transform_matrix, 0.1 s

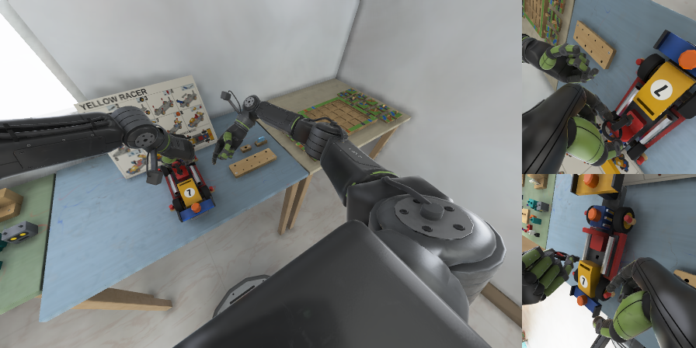R 519 -136 147, -70 69 -18, 59 41 -70, 26, tips 15 19 124, 15 75 125, 6 44 74, -10 40 66, -21 39 60. L 551 -8 166, 50 33 -80, 0 92 38, 18, tips 15 -24 124, 16 -69 125, 6 -45 63, -10 -43 56, -22 -42 51. Base. Camera 88 -41 588, 53 -33 -78, -53 -85 0
right matrix: 0.408 0.588 -0.698 0.519 0.596 0.407 0.692 -0.136 0.691 -0.699 -0.184 0.147; gripper: 0.026; thumb: 0.015 0.019 0.124; index: 0.015 0.075 0.125; middle: 0.006 0.044 0.074; ring: -0.010 0.040 0.066; little: -0.021 0.039 0.060
left matrix: -0.869 0.000 0.495 0.551 0.190 0.923 0.335 -0.008 -0.457 0.385 -0.802 0.166; gripper: 0.018; thumb: 0.015 -0.024 0.124; index: 0.016 -0.069 0.125; middle: 0.006 -0.045 0.063; ring: -0.010 -0.043 0.056; little: -0.022 -0.042 0.051
base: 0.000 0.000 0.000

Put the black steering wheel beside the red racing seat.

right matrix: 0.408 0.588 -0.698 0.519 0.596 0.408 0.692 -0.136 0.692 -0.698 -0.184 0.147; index: 0.014 0.075 0.125; ring: -0.010 0.041 0.066
left matrix: -0.883 -0.007 0.470 0.554 0.182 0.917 0.355 -0.005 -0.434 0.399 -0.808 0.149; gripper: 0.003; thumb: 0.016 -0.036 0.122; index: 0.016 -0.058 0.123; ring: -0.011 -0.043 0.056
